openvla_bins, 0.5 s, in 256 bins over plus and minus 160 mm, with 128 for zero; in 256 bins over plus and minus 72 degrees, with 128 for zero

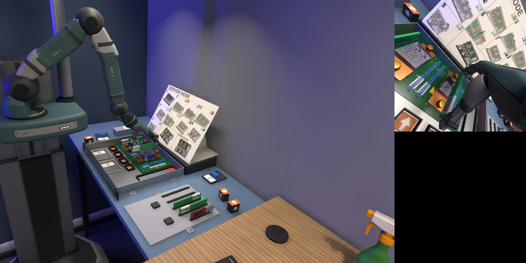R -262 71 1308, -1 95 31, 81 -17 57, 96, tips 15 -23 117, 21 117 118, 4 110 121. Base. Camera 1548, 9 -91 -40

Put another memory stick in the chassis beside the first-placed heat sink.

128 128 128 128 128 128 255 128 128 128 128 128 128 128 128 128 100 128 129
